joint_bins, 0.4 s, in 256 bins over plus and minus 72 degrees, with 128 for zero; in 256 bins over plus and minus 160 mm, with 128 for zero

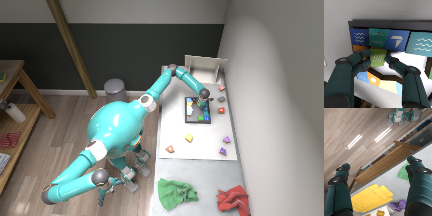R joints 155 106 -88 118 126 -115 -39, 333 -341 260, 0 0 -100, 0 100 0, 126, tips 0 -75 146, 12 74 147, -12 74 147. L joints 126 123 -107 110 -93 96 -43, 322 586 49, -19 27 -94, 55 -76 -33, 28, tips 0 23 145, 12 -22 146, -12 -22 146. Torso joints 390. Base. Camera 756 -408 1412, -39 46 -80, 78 62 -2

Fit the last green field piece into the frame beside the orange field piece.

128 128 128 128 128 128 128 255 128 128 128 128 128 128 128 128 128 128 127 128 128 127 128 128 29 128 141 133 128 117 131 128 117 131 128 128 128 128
